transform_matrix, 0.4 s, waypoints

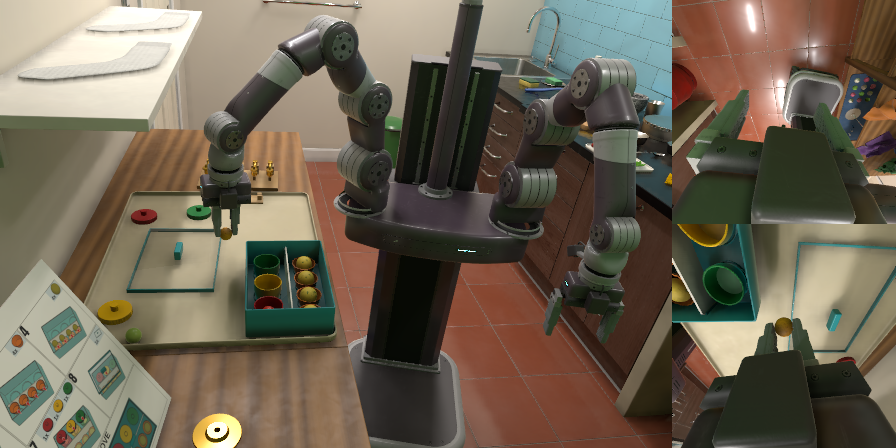R 273 -461 106, -8 -6 -100, 45 -89 1, 25. L 351 272 26, 0 0 -100, 0 -100 0, 94. Base. Camera 1191 -152 681, -86 -7 -50, -13 99 8
right matrix: 0.889 0.451 -0.081 0.273 0.448 -0.892 -0.055 -0.461 -0.098 0.013 -0.995 0.106; gripper: 0.025
left matrix: 1.000 0.000 -0.002 0.351 0.000 -1.000 0.001 0.272 -0.002 -0.001 -1.000 0.026; gripper: 0.094
base: 0.000 0.000 0.000

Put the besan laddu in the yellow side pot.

right matrix: 0.960 0.268 -0.078 0.359 0.267 -0.963 -0.029 -0.346 -0.083 0.007 -0.997 0.109; gripper: 0.023
left matrix: 1.000 0.000 -0.001 0.351 0.000 -1.000 -0.001 0.272 -0.001 0.001 -1.000 0.026
